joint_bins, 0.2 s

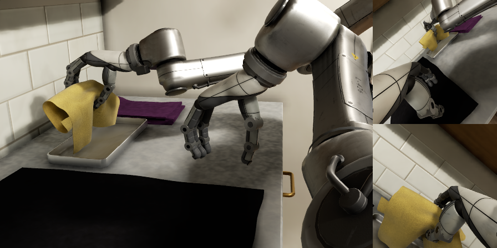R joints 43 28 -41 65 -13 -31 67, 883 -223 123, 56 2 -83, 83 3 56, 54, tips 12 12 134, 25 83 136, 6 83 135, -11 83 131. L joints 38 27 -65 127 12 -97 68, 506 8 101, 0 0 -100, -97 25 0, 59, tips 12 -13 134, 25 -88 136, 7 -89 135, -11 -90 131. Torso joints 845. Base. Camera 414 616 354, 24 -92 -32, -97 -24 -2

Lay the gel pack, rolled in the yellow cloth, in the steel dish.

128 117 141 109 101 144 139 98 128 128 128 128 128 128 128 128 128 128 128 128 128 128 128 128 128 128 128 146 128 128 128 128 128 128 128 128 128 128 128 128 128 128 128 128
